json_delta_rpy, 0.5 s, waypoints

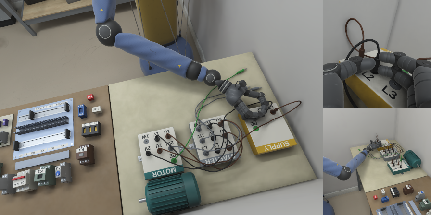R 1036 144 73, 85 52 -6, 53 -84 13, 5, tips 0 -15 159, 15 12 160, -15 12 161. Camera 1202 -289 846, -40 4 -92, 31 95 -9

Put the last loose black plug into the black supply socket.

{"arm": {"position": {"x": -0.3, "y": -0.3, "z": 0.1}, "rotation": {"roll": -0.3, "pitch": 0.2, "yaw": -0.1}, "grip": 0.16, "thumb": {"thumb_x": 0.0, "thumb_y": -8.4, "thumb_z": -0.9}, "index": {"index_x": 0.0, "index_y": 9.5, "index_z": 0.8}, "middle": {"middle_x": 0.0, "middle_y": 13.2, "middle_z": -0.3}}}
